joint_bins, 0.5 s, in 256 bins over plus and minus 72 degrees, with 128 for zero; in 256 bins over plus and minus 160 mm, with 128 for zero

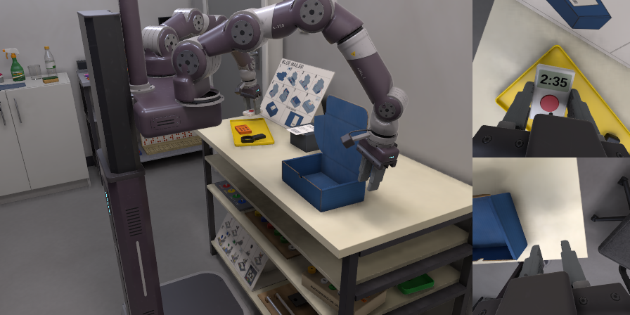R joints 44 64 -1 84 14 43 -52, 410 -471 142, 0 21 -98, -5 -98 -21, 30. L joints 31 72 18 49 2 33 -14, 539 467 71, 15 6 -99, 32 -95 -1, 52. Torso joints 791. Base. Camera -281 -1216 635, 36 84 -39, 91 -41 -4

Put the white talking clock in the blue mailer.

128 128 128 128 128 128 128 82 116 106 143 152 127 114 135 133 128 128 128 128
